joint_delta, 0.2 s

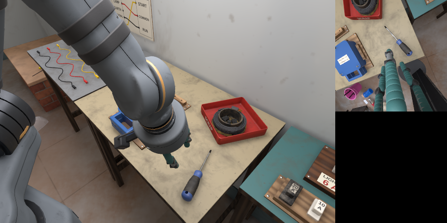R joints -37 103 19 133 38 30 -107, 399 -151 150, 35 -1 -94, -12 -99 -4, 57. Torso joints 798. Base. Camera 106 -282 594, 65 33 -68, 42 -91 -4

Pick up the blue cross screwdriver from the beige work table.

R478677576486691584320503 B500500500
